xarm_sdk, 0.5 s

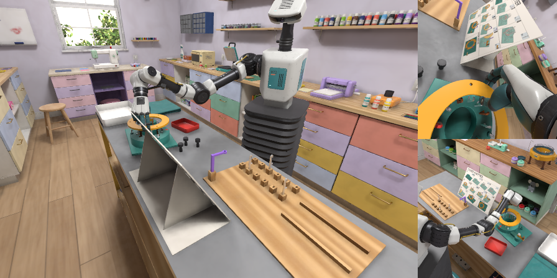R 613 -426 122, -1 -1 -100, 73 68 -1, 30, tips 15 24 124, 23 69 125, 6 69 125, -10 42 56, -22 41 51. Base. Camera 1183 263 504, -75 -47 -46, -53 85 1
arm.set_servo_cartesian([612.5, -426.2, 122.3, -179.3, 0.1, 133.0])
arm.set_gripper_position(266)
arm.move_thumb(15.4, 23.7, 124.4)
arm.move_index(23.3, 68.8, 125.0)
arm.move_middle(5.8, 68.7, 124.7)
arm.move_ring(-10.2, 41.9, 56.0)
arm.move_little(-21.7, 41.5, 50.8)
base.move(0.0, 0.0, 0.0)

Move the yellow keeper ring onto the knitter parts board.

arm.set_servo_cartesian([612.5, -424.1, 156.5, -179.1, 0.1, 133.0])
arm.set_gripper_position(138)
arm.move_thumb(18.2, 54.4, 114.1)
arm.move_index(22.3, 53.8, 121.0)
arm.move_middle(5.4, 53.9, 119.2)
arm.move_ring(-10.4, 42.1, 55.8)
arm.move_little(-21.3, 41.5, 50.7)
base.move(-0.1, 0.0, 0.0)
